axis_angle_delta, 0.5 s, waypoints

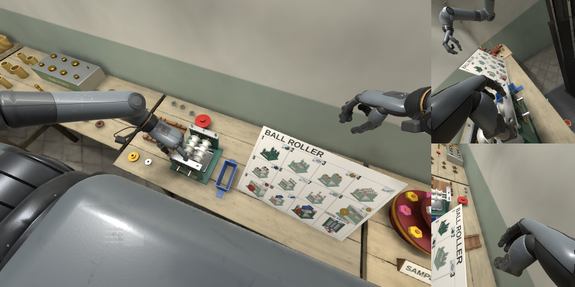R 521 -215 1148, 1 -1 -100, 78 62 0, 21, tips 17 28 123, 25 66 125, 6 65 125, -13 40 67. L 329 264 964, -4 -14 -99, -9 99 -14, 45, tips 16 -4 124, 27 -87 125, 6 -45 64, -14 -43 56. Base. Head 22 60. Camera 112 24 1546, 46 18 -87, 37 -93 0

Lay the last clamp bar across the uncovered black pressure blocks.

right position: 0.0 0.0 0.0; gripper: 2.1; thumb: 0.0 0.0 0.0; index: 0.0 0.0 0.0; middle: 0.0 0.0 0.0; ring: 0.0 0.0 0.0
left position: 0.0 0.0 -0.6; rotation: -0.86 0.36 0.36 0.1; gripper: 3.0; thumb: 0.2 -0.9 0.0; index: -0.1 0.9 0.0; middle: 0.0 0.0 0.0; ring: 0.0 0.0 0.0
base: 0.0 0.0 0.0
